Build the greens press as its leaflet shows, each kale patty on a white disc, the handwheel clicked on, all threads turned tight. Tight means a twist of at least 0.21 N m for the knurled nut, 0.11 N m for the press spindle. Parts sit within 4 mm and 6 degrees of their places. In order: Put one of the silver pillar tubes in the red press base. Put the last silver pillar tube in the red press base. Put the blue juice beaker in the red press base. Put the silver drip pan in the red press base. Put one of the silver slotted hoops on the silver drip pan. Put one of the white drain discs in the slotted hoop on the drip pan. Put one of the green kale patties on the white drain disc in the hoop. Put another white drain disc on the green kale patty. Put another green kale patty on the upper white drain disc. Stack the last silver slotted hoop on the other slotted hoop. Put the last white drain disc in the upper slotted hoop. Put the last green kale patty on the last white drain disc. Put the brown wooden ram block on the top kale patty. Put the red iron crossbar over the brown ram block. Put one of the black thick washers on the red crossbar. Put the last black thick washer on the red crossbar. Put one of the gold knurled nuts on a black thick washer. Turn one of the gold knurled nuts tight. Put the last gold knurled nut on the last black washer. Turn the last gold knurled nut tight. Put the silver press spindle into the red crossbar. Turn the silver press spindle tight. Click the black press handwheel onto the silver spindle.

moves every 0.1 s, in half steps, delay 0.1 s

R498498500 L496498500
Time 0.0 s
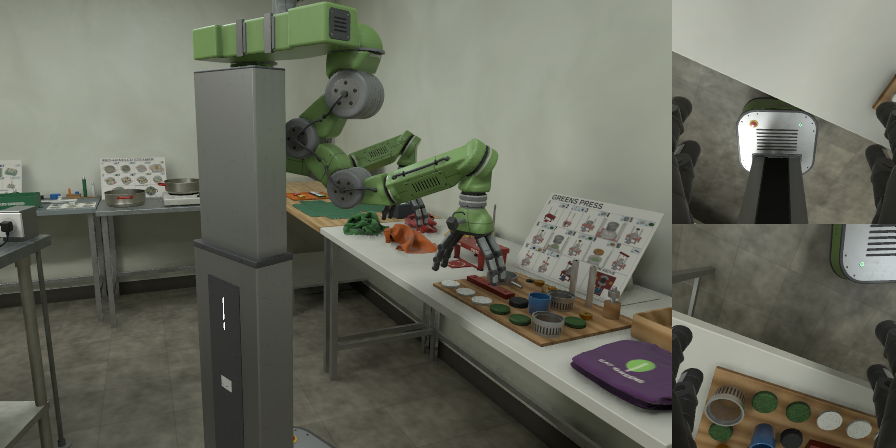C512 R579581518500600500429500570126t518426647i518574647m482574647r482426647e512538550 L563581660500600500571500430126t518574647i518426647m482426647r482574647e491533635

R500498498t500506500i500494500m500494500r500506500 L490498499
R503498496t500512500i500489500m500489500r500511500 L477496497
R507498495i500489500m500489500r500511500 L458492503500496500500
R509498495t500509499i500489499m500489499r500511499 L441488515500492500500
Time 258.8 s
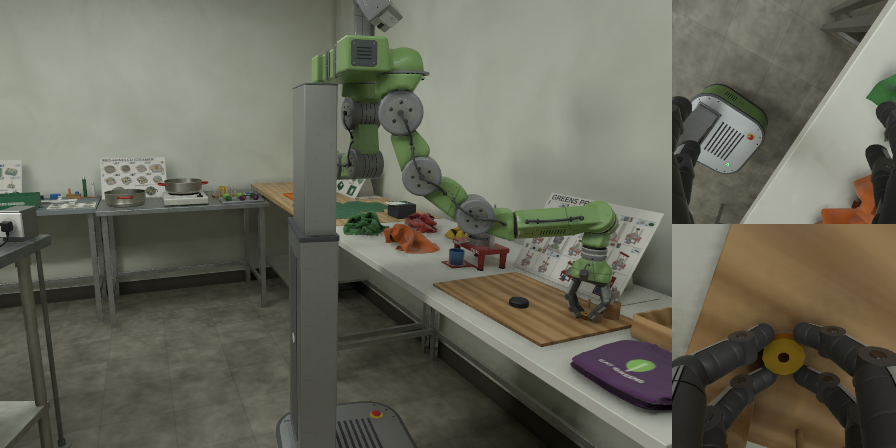C512 R670620553500600500422500562010t518487646i518513647m482513647r482487647e593557564 L485577768500600500567500574126t518574647i518426647m482426647r482574647e511541700

Rt500509496i500485493m500486493r500515493
Rt500507498i500489496m500490496r500511496
Rm500491497
hold
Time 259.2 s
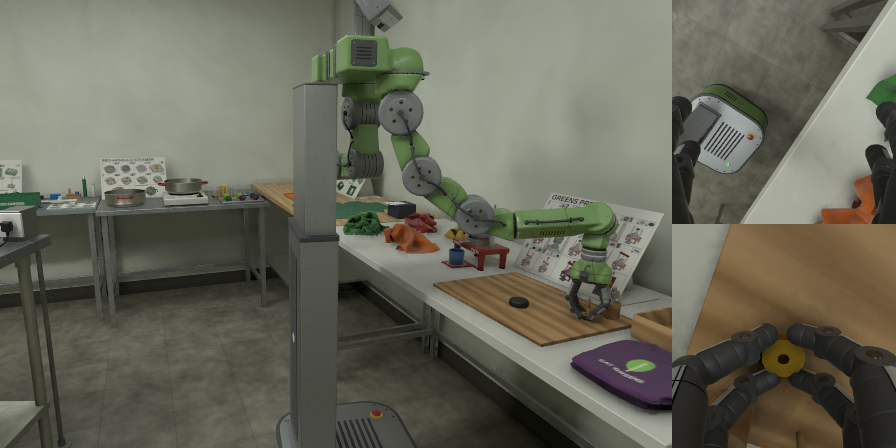C512 R670621553500600500422500562005t519489645i518510645m482510645r482490645e593557564 L485577768500600500567500574126t518574647i518426647m482426647r482574647e511541700

hold
hold
R498486500
R498472500
R500450502500498500500
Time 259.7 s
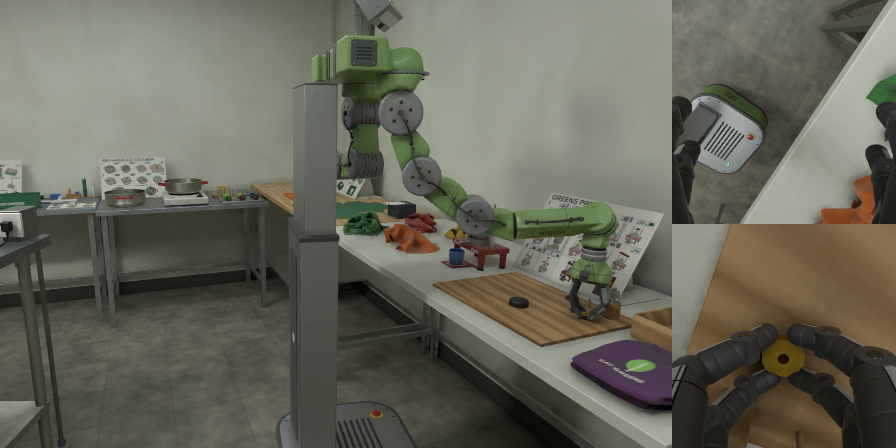C512 R670620553500600500422500562006t519489646i518510645m482510645r482489646e593557564 L485577768500600500567500574126t518574647i518426647m482426647r482574647e511541700

R497436508502492502500
R491430529500476500500t500507497i500490496m500490496r500512495
R486436554500458500500t500508496i500488495m500488495r500513494
R480446583500438502500t500509496i500487494m500487494r500515493
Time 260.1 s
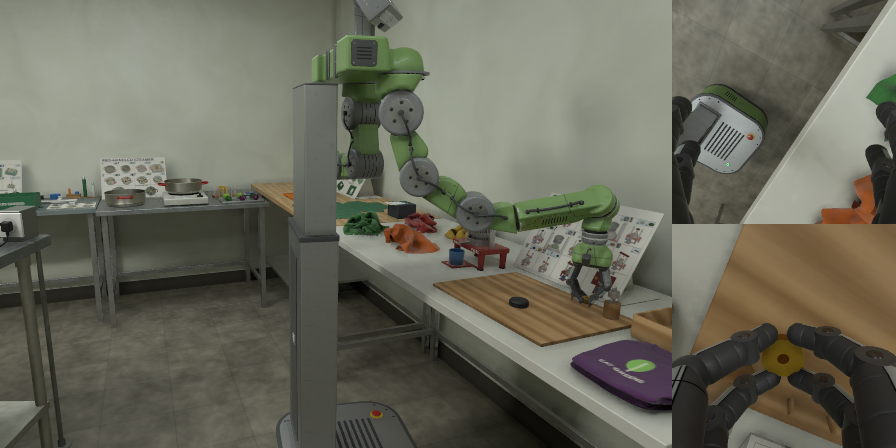C512 R669608555500600500417500556006t519489646i518510645m482510645r482489646e593555565 L485577767500600500567500574126t518574647i518426647m482426647r482574647e511541700

R478450601500422502500
R475454610500416502500
R475454610500414500500
R473454610502412500500
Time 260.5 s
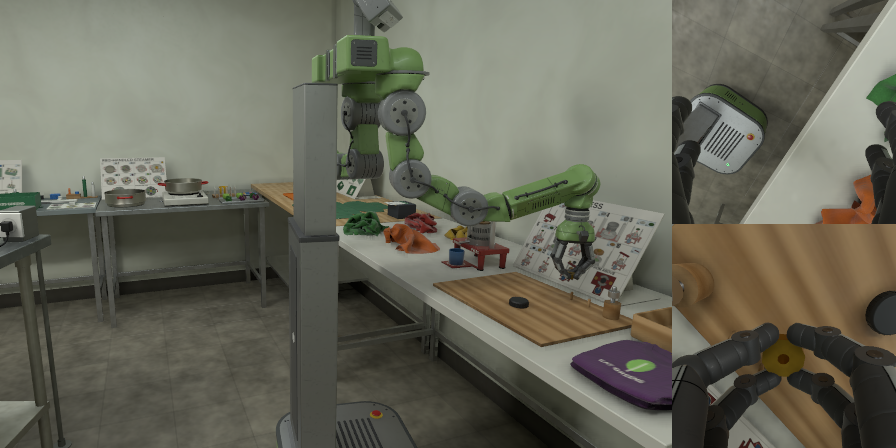C512 R665598575500600499400500509005t519489645i518510645m482510645r482490645e590553573 L485577768500600500567500574126t518574647i518426647m482426647r482574647e511541700

R473452610502412502500
R475452610500412502500
R475454608500412502500
R475454608502412502500
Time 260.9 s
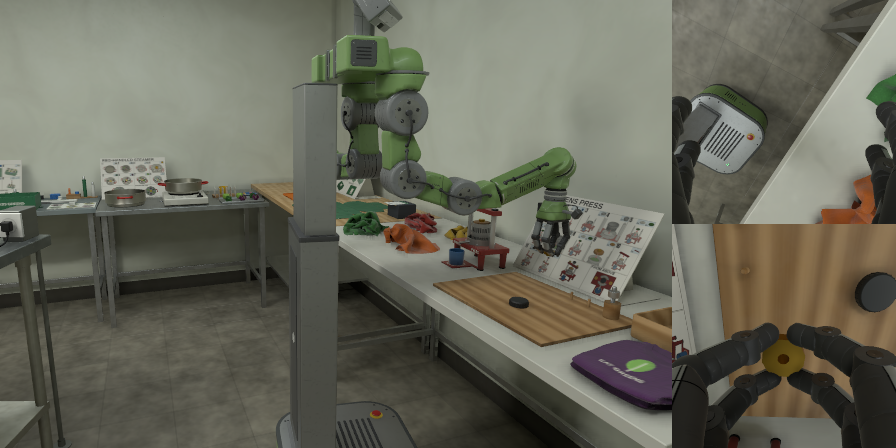C512 R660588598500600499414500449005t519489645i518510645m482510645r482490645e587547582 L485577768500600500567500574126t518574647i518426647m482426647r482574647e511541700

R475452610502412500500
R475452608502414500500
R475452608502414500500
R475452610502414502500
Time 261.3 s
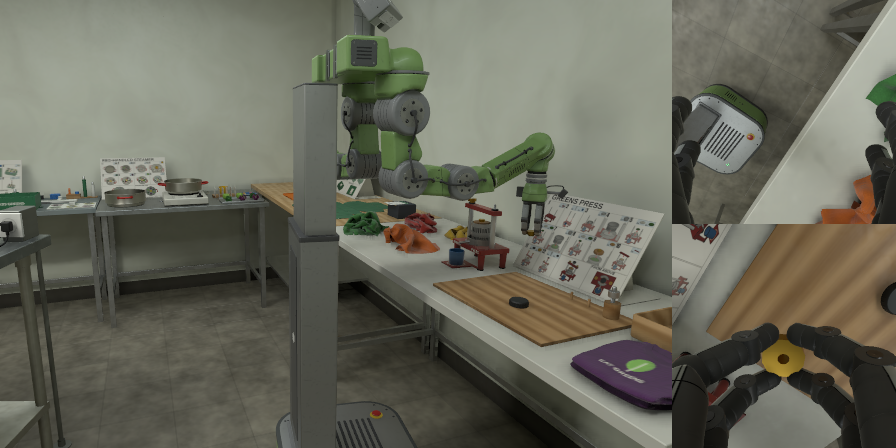C512 R654579621500600499460499408005t519489645i518510645m482510645r482490645e587538591 L485577768500600500567500574126t518574647i518426647m482426647r482574647e511541700

R473450612502412500500
R473450612502412500500
R473452610502414500500
R476460604500420500500
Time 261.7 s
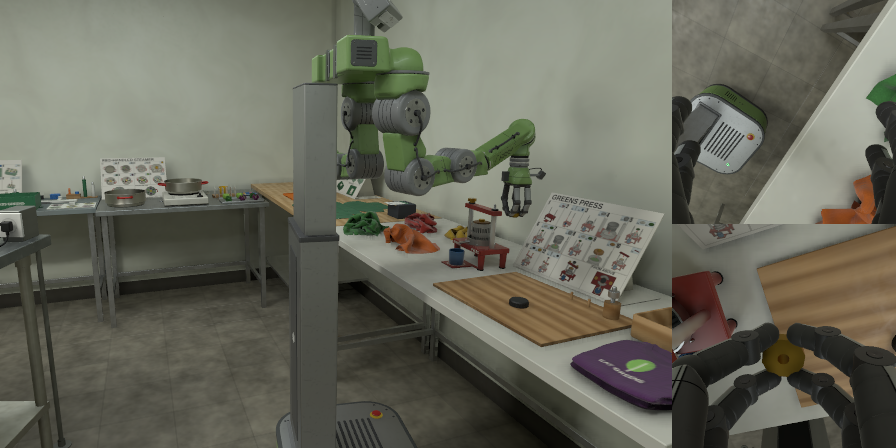C512 R649569644500600499522499402005t519489645i518510645m482510645r482490645e588527602 L485577768500600500567500574126t518574647i518426647m482426647r482574647e511541700

R477468593502430500500
R481480577502442500500
R483490560502452500500
R489496542502466500500
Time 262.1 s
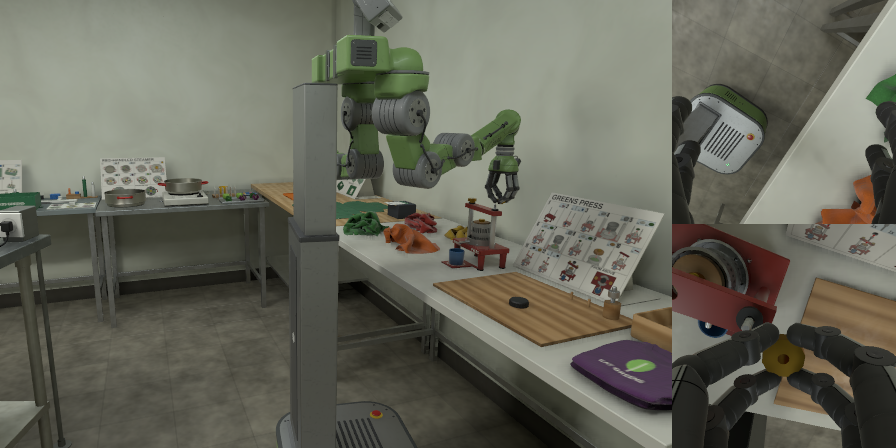C512 R644563665500600499567499426005t519489645i518510645m482510645r482490645e589518613 L485577768500600500567500574126t518574647i518426647m482426647r482574647e511541700

R491498525502480500500
R495498511502490500500
hold
hold
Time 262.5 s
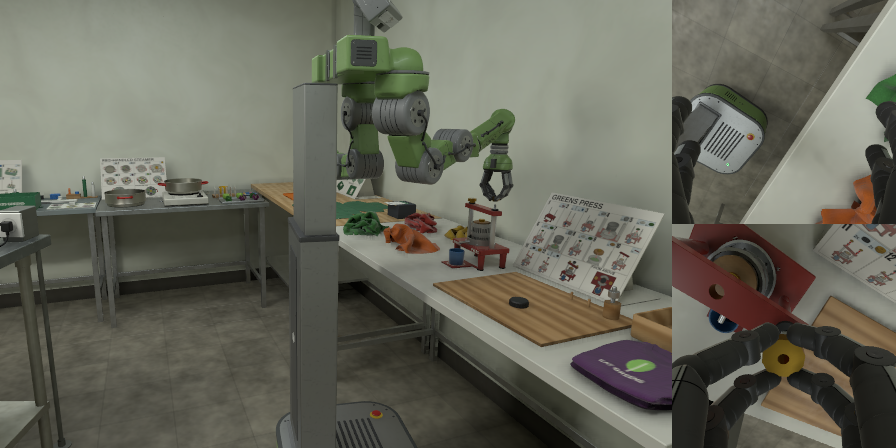C512 R643563671500600499579500439005t519489645i518510645m482510645r482490645e590516618 L485577768500600500567500574126t518574647i518426647m482426647r482574647e511540700

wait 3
R500498496
R499498494
hold
hold
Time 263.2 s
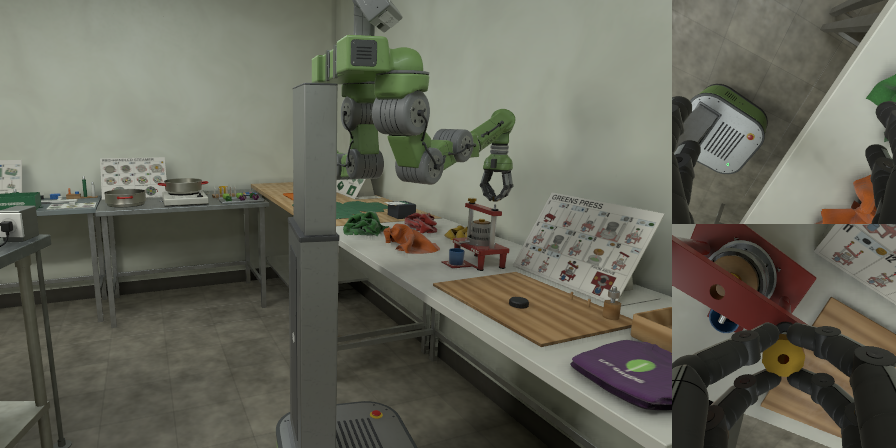C512 R643563671500600500579500439005t519489645i518510645m482510645r482490645e590516617 L485577768500600500567500574126t518574647i518426647m482426647r482574647e511540700

hold
hold
R500502498t499508497i501487495m501487494r501514494
R500508498
R500510498i501487495m501487494r501515494
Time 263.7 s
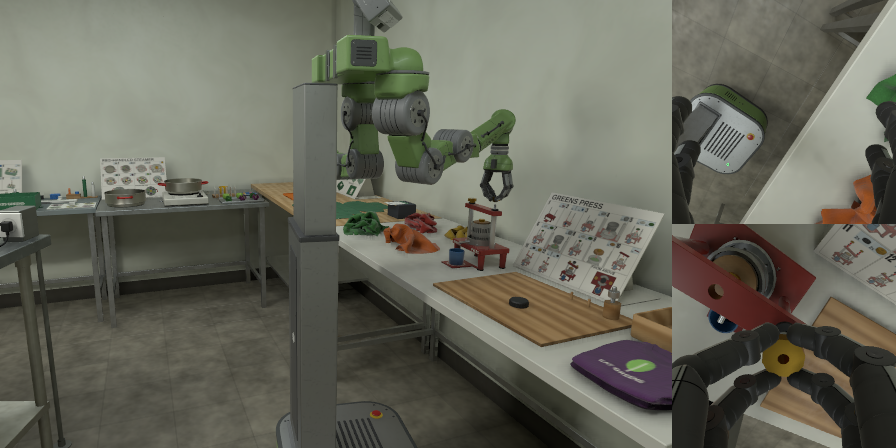C512 R643563671500600500579500439005t519489645i518510645m482510645r482490645e590516617 L485577768500600500567500574126t518574647i518426647m482426647r482574647e511540700

R500510498i501487494m501487494r501514494
R500508498t499506497i501489495m501489495r501512495
R498510496t499505498i501492497m501492497r501509496
R498510496i501492497m501492497r501510496
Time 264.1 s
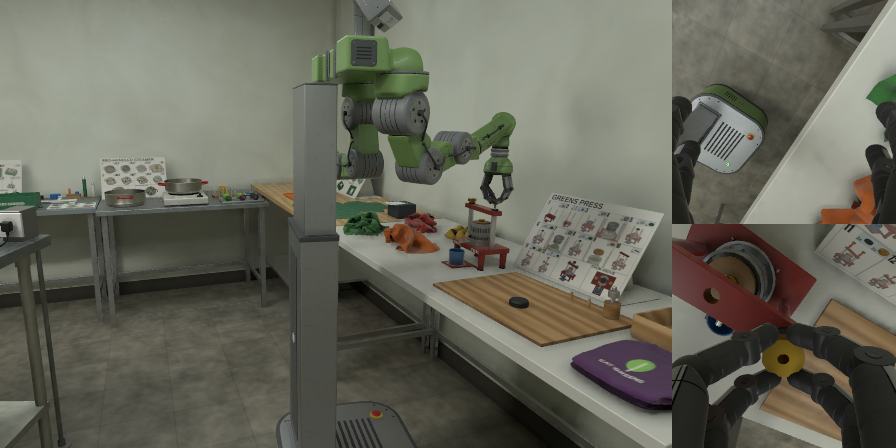C512 R643565671500600500579500439005t518489646i518510645m482510645r482490645e590517617 L485577768500600500567500574126t518574647i518426647m482426647r482574647e511540700

R498498498t499507497i501490496m501489495r501512495
R498498496i501489495m501488495r501513495
Ri501489495m501488495r501513495
Ri501489495m501488495r501513495
